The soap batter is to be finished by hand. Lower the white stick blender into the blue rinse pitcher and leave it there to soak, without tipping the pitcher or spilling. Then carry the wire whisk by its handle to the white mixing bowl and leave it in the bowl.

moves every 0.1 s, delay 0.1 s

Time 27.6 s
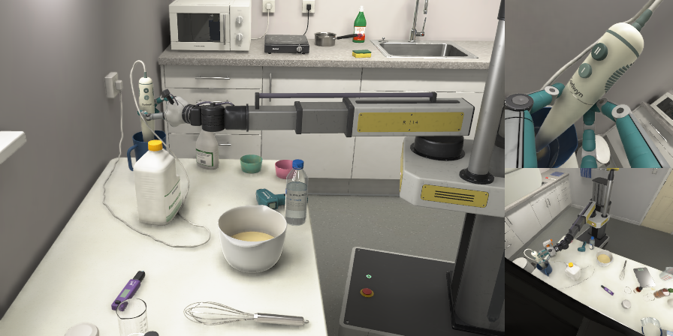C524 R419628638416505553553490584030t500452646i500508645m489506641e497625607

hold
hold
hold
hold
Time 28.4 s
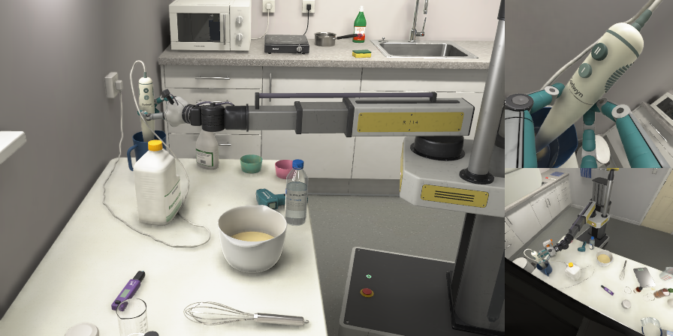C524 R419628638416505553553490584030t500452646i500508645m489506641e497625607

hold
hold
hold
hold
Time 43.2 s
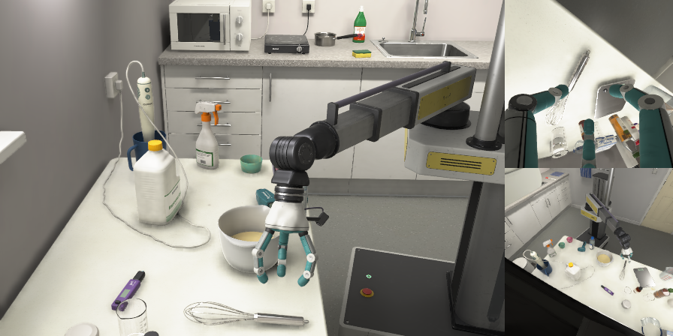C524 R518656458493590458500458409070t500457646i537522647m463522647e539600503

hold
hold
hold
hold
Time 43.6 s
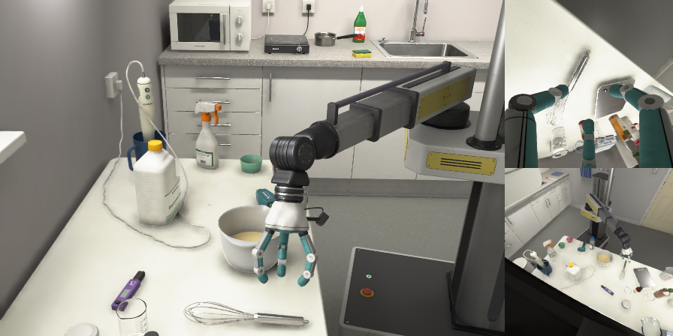C524 R518656458493590458500458409070t500457646i537522647m463522647e539600503

hold
hold
hold
hold
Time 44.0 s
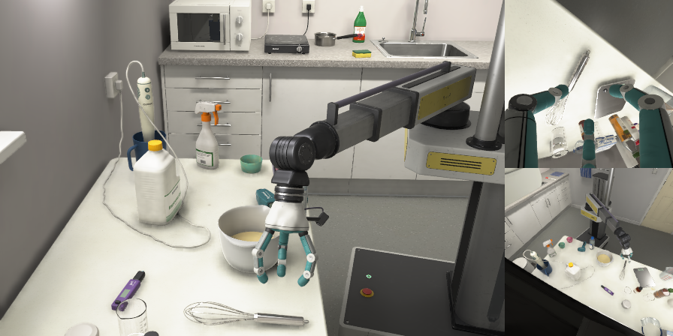C524 R518656458493590458500458409070t500457646i537522647m463522647e539600503

hold
hold
hold
hold
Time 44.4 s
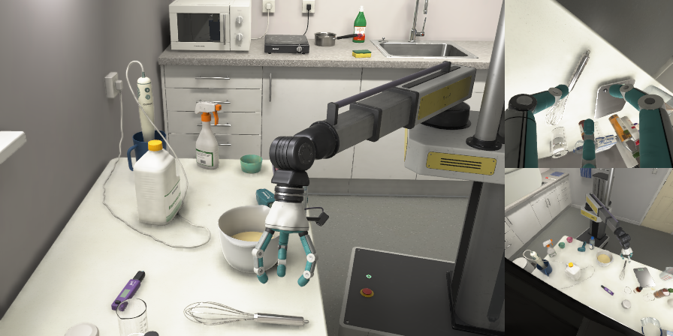C524 R518656458493590458500458409070t500457646i537522647m463522647e539600503

hold
hold
hold
hold
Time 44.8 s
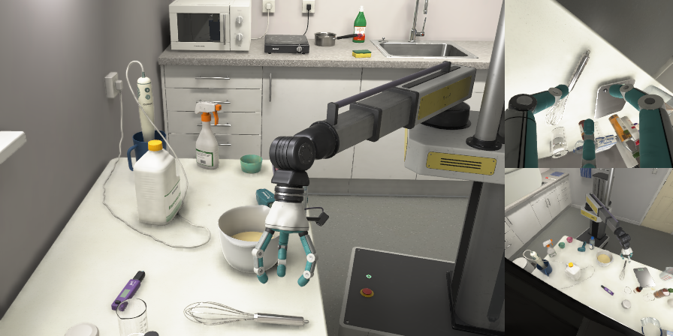C524 R518656458493590458500458409070t500457646i537522647m463522647e539600503

R497500496501500500500t500503501i497498500m503498500
R493501494502499500500t500505501i496497500m505497500
R492502493502499499500t500505500i495497500
R494501495502500499500t500502499i499499499m502499499
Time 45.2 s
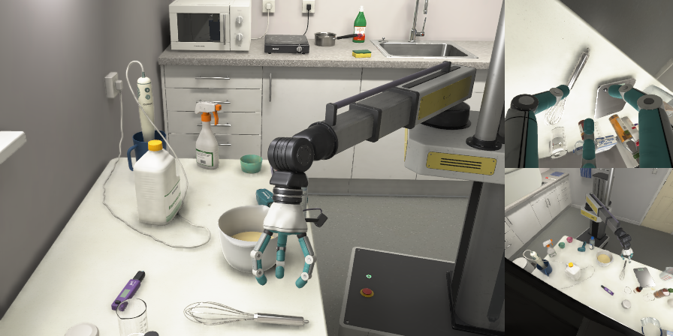C524 R516656456493591459501459409065t500460647i535520647m465520647e537600501

R497500497t500508498i490494497m510494497
Rt500502500i498499500m502499500
Rt500504499i495497499m505497499
R500500500t500498501i502502501m497502501
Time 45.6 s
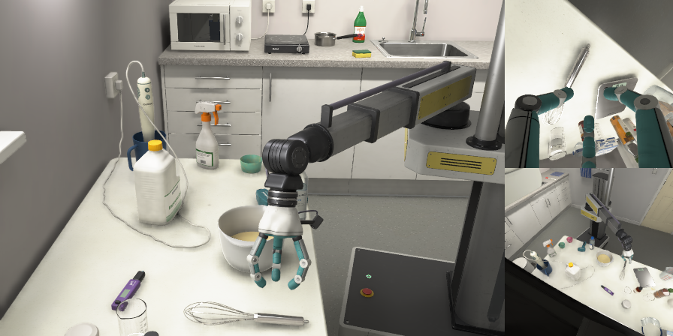C524 R515656455494592461501461408050t500466646i528516645m472516646e535600498

Ri502501501
R500502500
R500507500e500507500
R500515500e500515500
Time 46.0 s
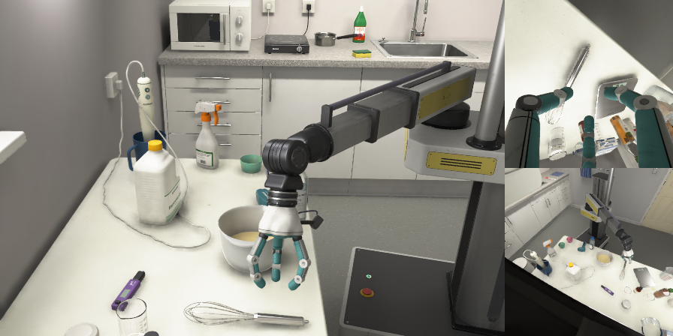C524 R515657455494592461501461408054t500465647i530517646m470518646e535600498

R500523500e500520498
R500528500e499523497
R500528500e499522497
R500527500e500522498
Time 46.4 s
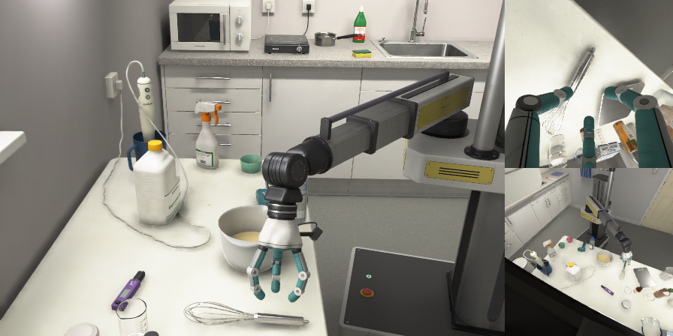C524 R515665455494592461501461408055t500464647i531517647m469518646e535608498

R500527500e500522499
R500525501e500522500
R500520501e501521503
R500511500e500512503
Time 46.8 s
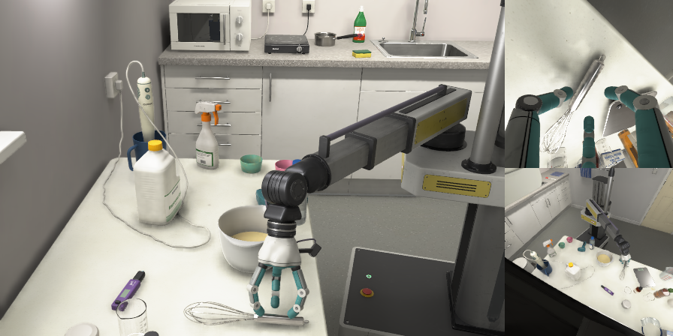C524 R515675455494592462501462408055t500464647i531517647m469518646e535618498

hold
hold
hold
hold
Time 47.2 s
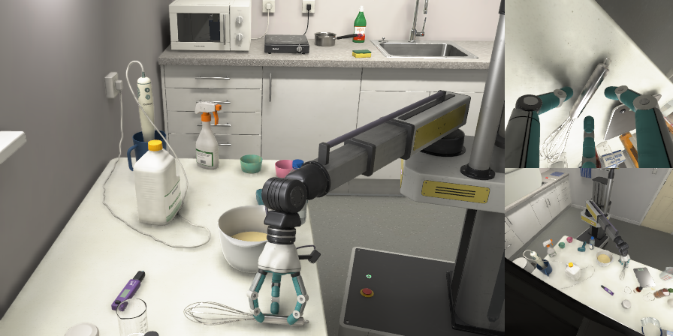C524 R515678455494592461501461408055t500464647i531517647m469518646e535622498

hold
hold
hold
hold
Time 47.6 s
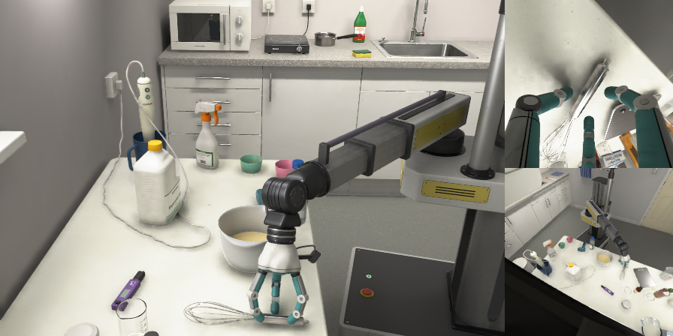C524 R515678455494592461501461408055t500464647i531517647m469518646e535622498

hold
hold
hold
hold
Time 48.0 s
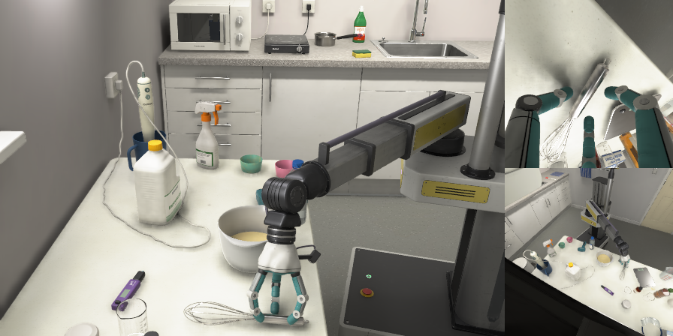C524 R515678455494592461501461408055t500464647i531517647m469518646e535622498

hold
hold
hold
hold
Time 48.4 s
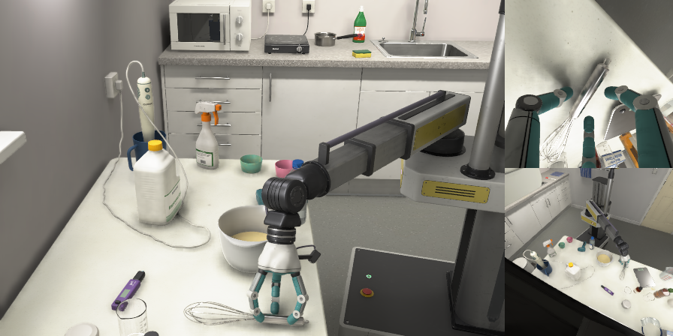C524 R515678455494592461501461408055t500464647i531517647m469518646e535622498

hold
hold
hold
hold
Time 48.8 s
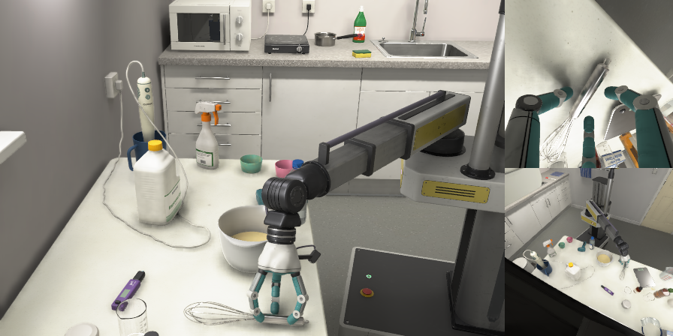C524 R515678455494592461501461408055t500464647i531517647m469518646e535622498

hold
hold
hold
hold
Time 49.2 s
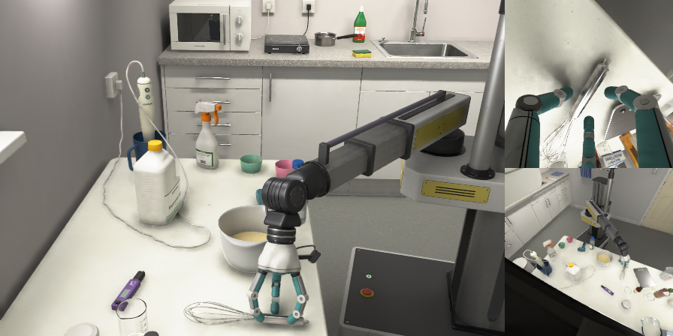C524 R515678455494592461501461408055t500464647i531517647m469518646e535622498

hold
hold
hold
hold
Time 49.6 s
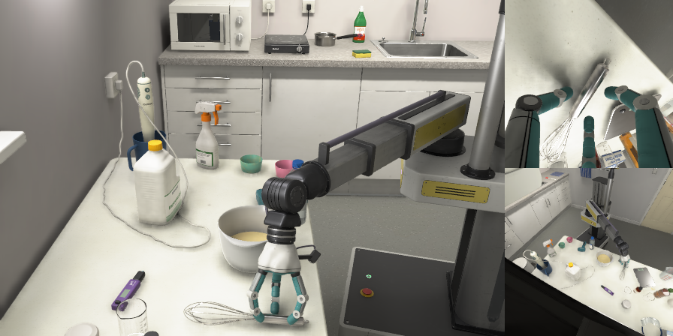C524 R515678455494592461501461408055t500464647i531517647m469518646e535622498

R500501500502500500500t500502500i498499500m501499500
R500503499504500500500t500506500i495497500m504497500
R499503498505499499500t500509500i492496500m507496500
R499503498505499499500t500505500i495497500m509495500
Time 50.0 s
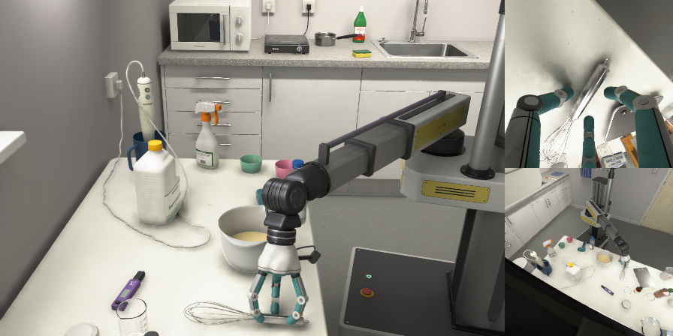C524 R515679455494593463501463407051t500467647i529517647m470517646e535622497

R500503498504500499500t500506500i495497500m504498500
R500503498504500500500i496498500m504498500
R500502499503500500500t500508498i491495497m507496497
Rt500514494i482490491m517490492
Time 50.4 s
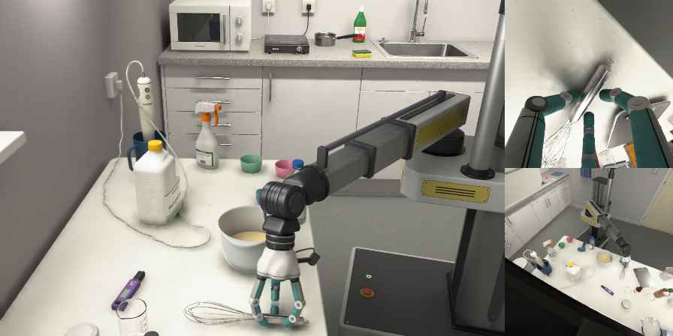C524 R514680454495595469501469405037t500474647i523513647m477513647e534621492

Rt500499500i501500500m500500501
Rt500497501i503501502
Ri502500503m497500503
Rm502498501
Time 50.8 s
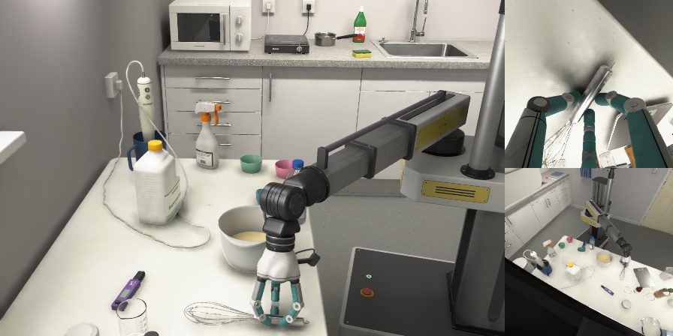C524 R515680454495595470501470404027t500477646i517511645m482511646e534621492

Ri497498500
Ri496497500m505497500
Ri496497500m505497500
Ri496497500m501500499
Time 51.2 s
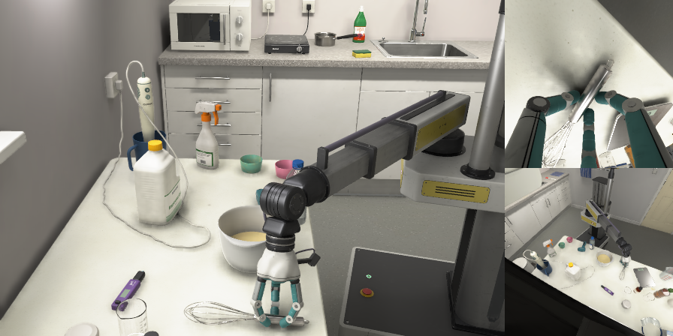C524 R515680454495595470501470404025t500476646i516510647m483510647e534621492

Ri495497499
Ri495496499m499500499
Ri495496499
Ri495496499
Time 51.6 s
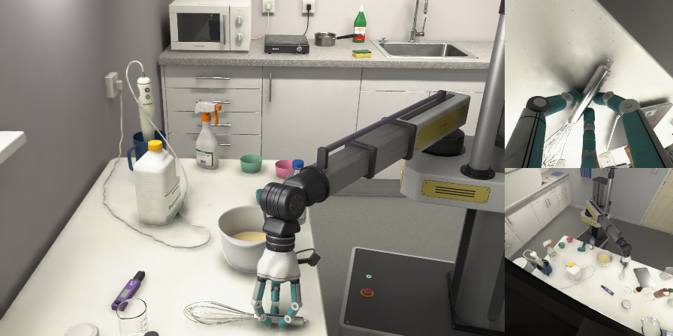C524 R515680454495595470501470404023t500476646i513508647m485509646e534621492

Ri494496499
Ri494495499
Ri493495498
Ri493494498
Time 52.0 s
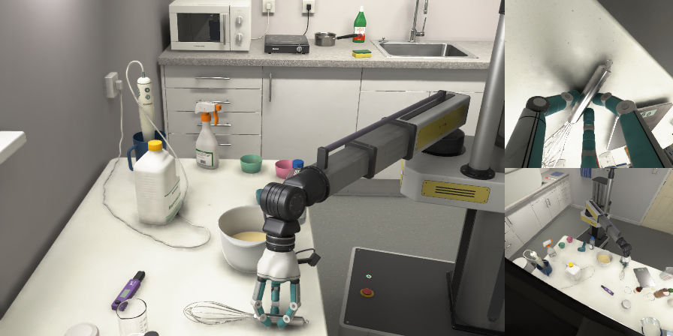C524 R515680454495595470501470404021t500476646i511508648m484509646e534621492

Rt500510496i485490490m512493494
Rt500520490i473483478m524486484
Rt500528485i466479467m531482475
Rt500529484i471479471m523486481
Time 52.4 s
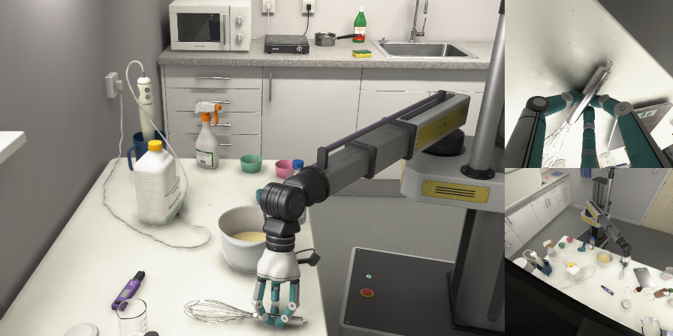C524 R515680454495595470501470404015t500476646i507507647m489507644e534622492

Ri474479474m521487484
Ri475479475
Ri475478475
hold
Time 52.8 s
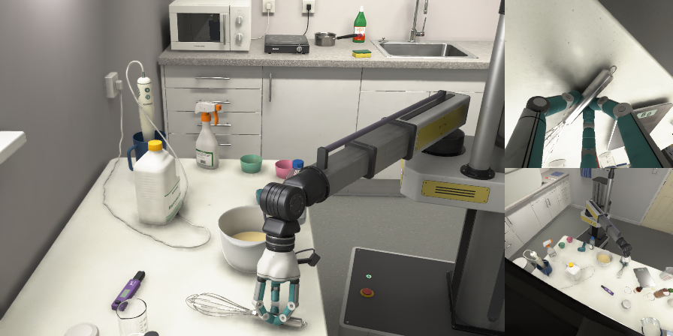C524 R514680454495595470501470404010t500477646i503506645m492504642e534621492

hold
Ri476477474
hold
R500496500i477476475m520487485e500496500
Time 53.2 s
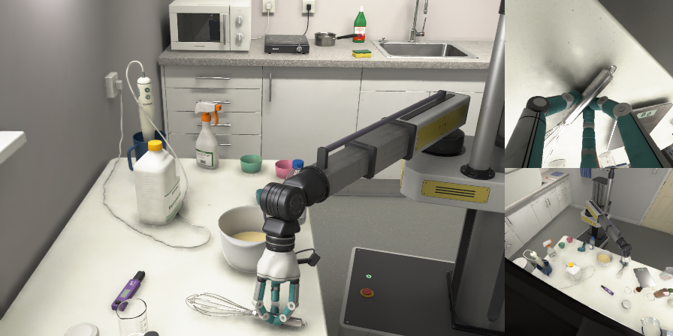C524 R514680454495595470501470404010t500477646i503506645m492504642e534621492

R500489500e500490500
R500482500e500482500
R500476500e500479502
R500470501i477475475e501478504
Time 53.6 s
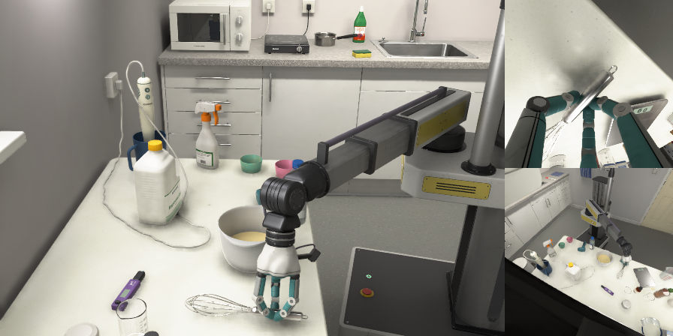C524 R514676454495595470501470404010t500477646i503506645m492504642e534617492

R500470501e501478504
R500471500t500529483i478475475m519487486e501478502
R500472499e500478500
R500472500e501478500
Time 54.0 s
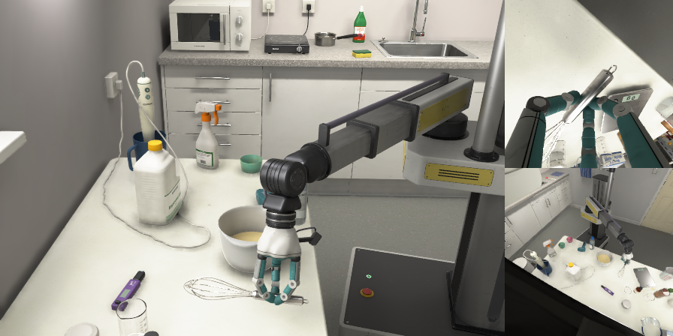C524 R514666454495595469501469405010t500476646i503505645m493504642e534607493

R501472500e501478501
R500472500i478474475m518488487e501478501
R500472500e500478501
R500476501e500478499
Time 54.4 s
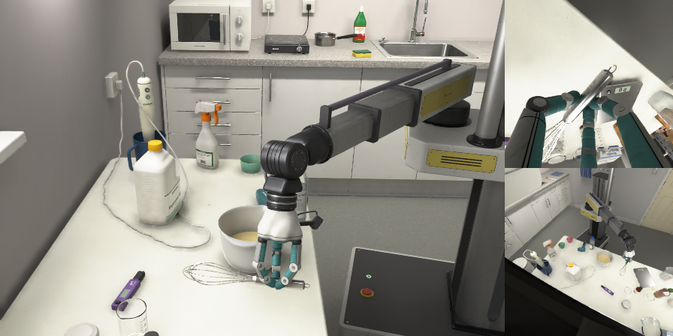C524 R514656454495595469501469405009t500476646i503505645m493504642e534597492

R500482501t500530482i479473475m517488487e500482498
hold
hold
Ri480473476m516488488
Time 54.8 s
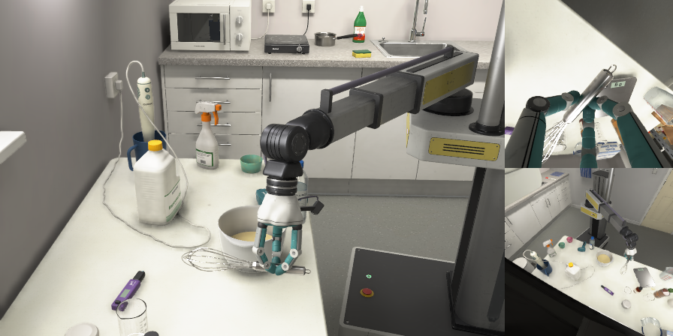C524 R514649454495595470501470404009t500476646i503505645m493504642e534590492

hold
hold
hold
Ri480472476m515489489
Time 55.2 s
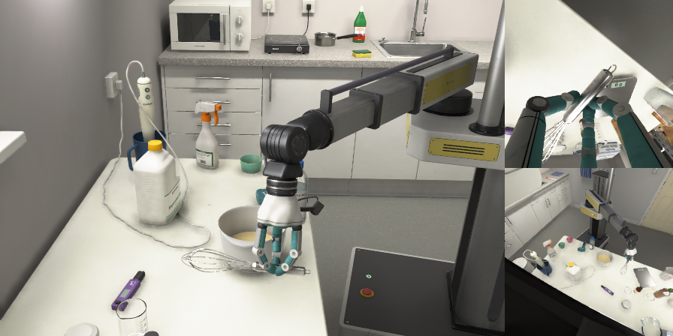C524 R514649454495595470501470404009t500476646i503505645m493504642e534590492

hold
hold
hold
Rt500531481i481471476m514489490
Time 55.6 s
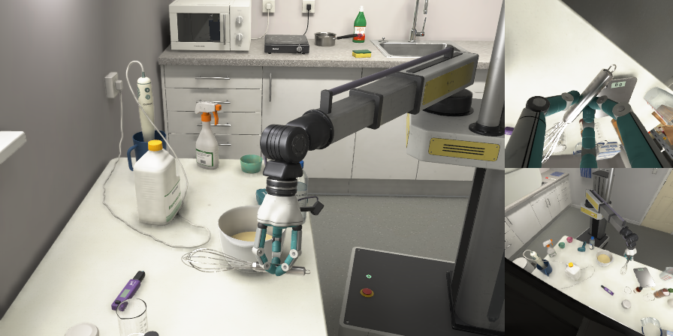C524 R514649454495595470501470404010t500476646i504505645m493504642e534590492

hold
hold
hold
Rm513489491
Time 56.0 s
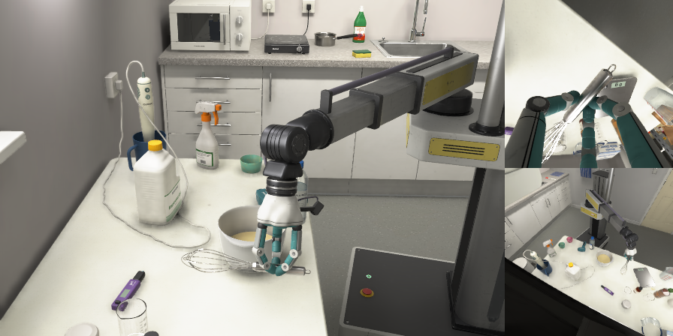C524 R514649454495595470501470404010t500476646i504505645m493504642e534590492

hold
hold
hold
hold
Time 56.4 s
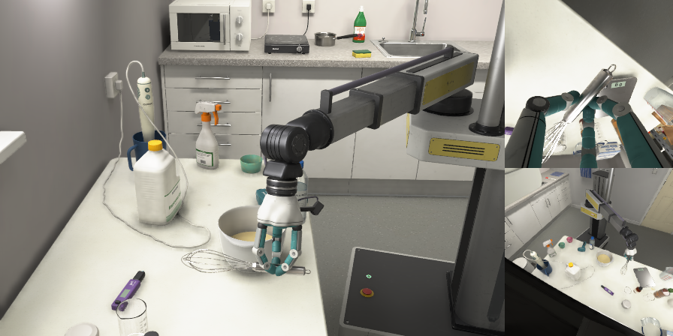C524 R514649454495595470501470404010t500476646i504505645m492504643e534590492

hold
hold
hold
Rt500532480i482471476m512489491
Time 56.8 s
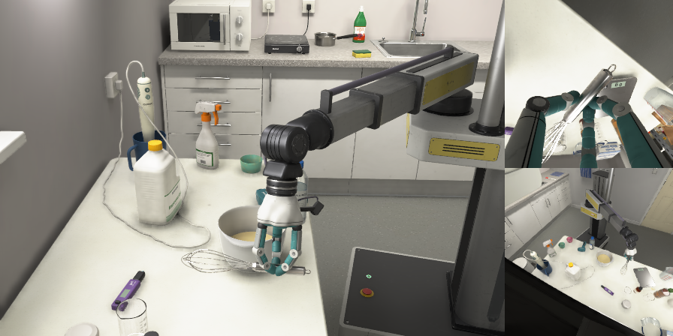C524 R514649454495595470501470404010t500476646i504505645m492504643e534590492

hold
hold
hold
Rm511489492
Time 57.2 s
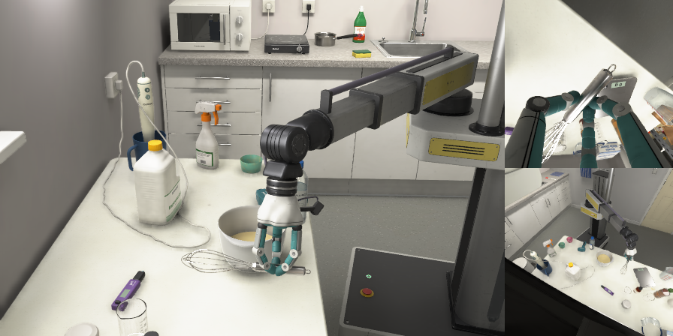C524 R514649454495595470501470404010t500476646i504505645m492504643e534590492

hold
hold
hold
hold
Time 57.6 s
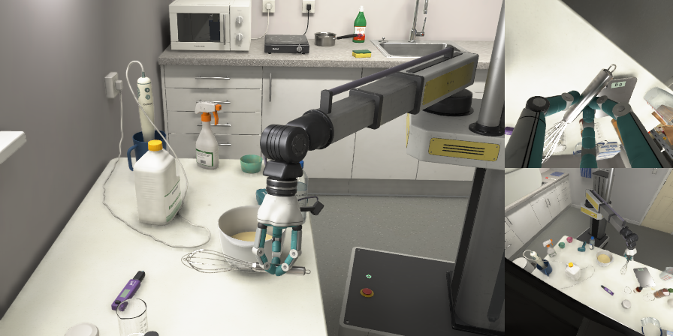C524 R514649454495595470501470404010t500476646i504505645m492504643e534590492

hold
Ri482472477m510488493
hold
hold
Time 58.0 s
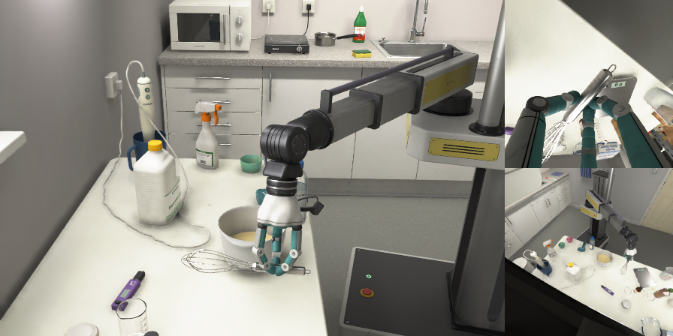C524 R514649454495595470501470404010t500476646i504505645m492504643e534590492

hold
hold
hold
R504498508498503502500
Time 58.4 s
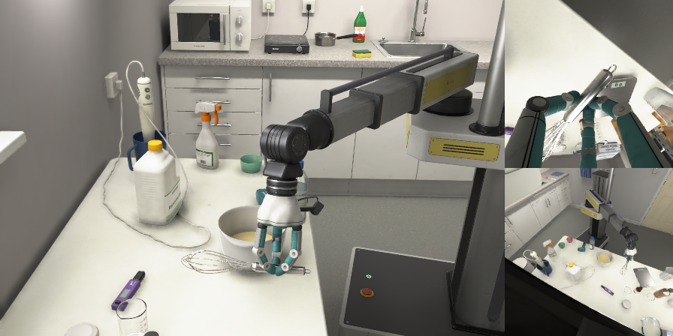C524 R514649454495595470501470404010t500476646i504505645m492504643e534590492

R507496517496506504500
R511494526494508506500
R513493531493510506500
R516491535491512504500
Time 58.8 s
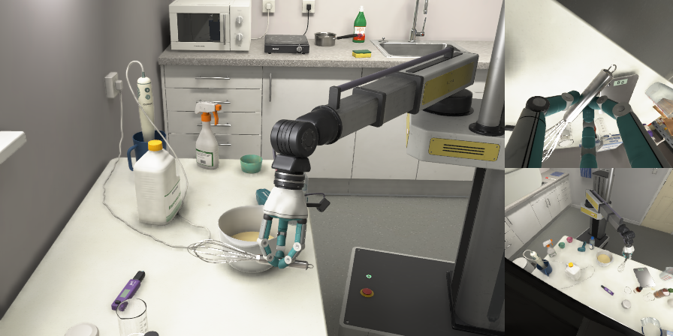C524 R516648459490594467496466406010t500476646i504505645m492504643e540590501

R517490537490513502500
R516491535489514499500
R514493530490514495500t500532479m509487492
R511495525491512492500
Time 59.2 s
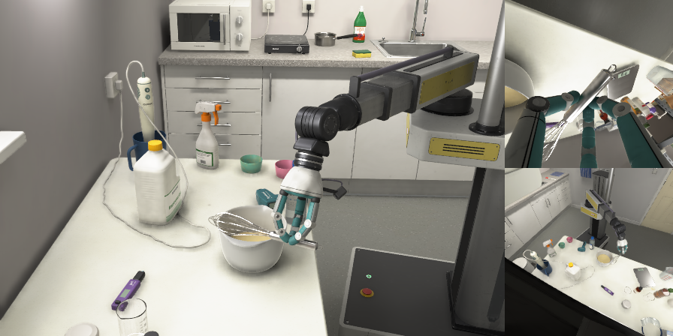C524 R522644473479588457482453413010t500476646i504505645m492504643e554590521

R507496521492511489500
R503497517493510487500
R499498513494508485500
R496498511495507484500
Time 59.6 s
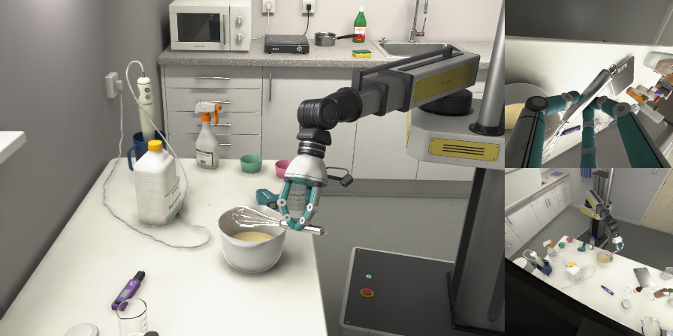C524 R527642484483584448457447427010t500476645i504505645m492504643e555590534

R494498510496506484500
R491497509497505484500
R489496508497504483500
R486495509497503483500
